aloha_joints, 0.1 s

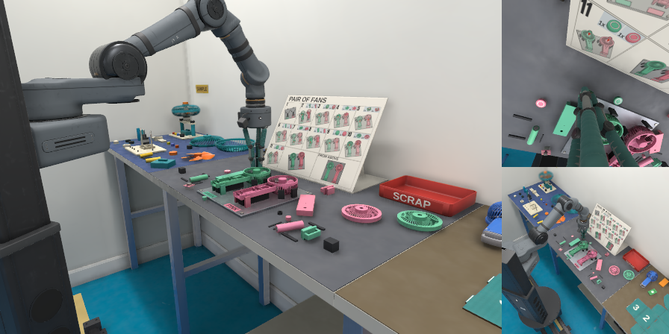R joints 34 -8 54 90 -11 42 -75, 565 -273 31, 0 0 -100, 62 -79 0, 12. Torso joints 776. Base. Camera -408 -688 319, 88 40 -26, 40 -91 -3
[0.598, -0.139, 0.938, 1.576, -0.185, 0.729, -1.316, 0.09, 0.776, 0.000, 0.000, 0.000]

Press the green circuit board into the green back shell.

[0.597, -0.125, 0.845, 1.638, -0.195, 0.764, -1.244, 0.00, 0.776, 0.000, 0.000, 0.000]
